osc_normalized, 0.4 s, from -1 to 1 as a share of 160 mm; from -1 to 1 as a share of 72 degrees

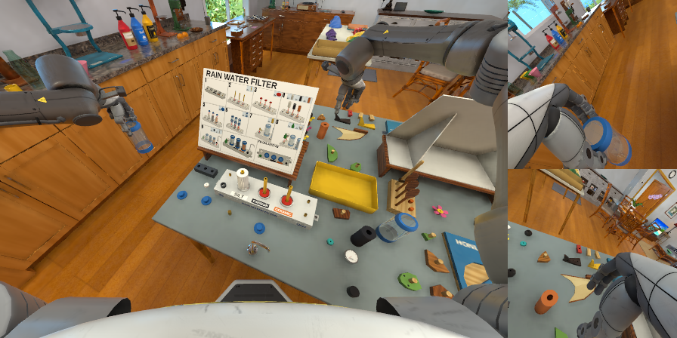R 792 -373 208, -2 0 -100, 61 -79 -1, 55, tips 12 13 134, 25 84 136, 7 84 135, -11 44 71. L 638 439 225, 0 0 -100, -94 -34 0, 51, tips 13 -16 134, 26 -84 136, 7 -83 135, -11 -47 60. Base. Head 0 50. Camera 133 0 594, 64 0 -77, 0 -100 0

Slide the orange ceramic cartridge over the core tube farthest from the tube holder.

[0.223, 0.088, -0.377, 0.003, 0.001, 0.019, 0.05, 0.002, 0.025, 0.000, 0.000, 0.003, 0.000, 0.000, 0.003, 0.000, 0.000, 0.000, 0.002, 0.002, 0.000, -0.001, 0.000, 0.000, 0.000, 0.31, 0.000, 0.000, -0.006, 0.000, 0.000, 0.000, 0.000, 0.000, 0.000, 0.000, 0.000, 0.000, 0.000, 0.000, 0.000, 0.000, 0.000]
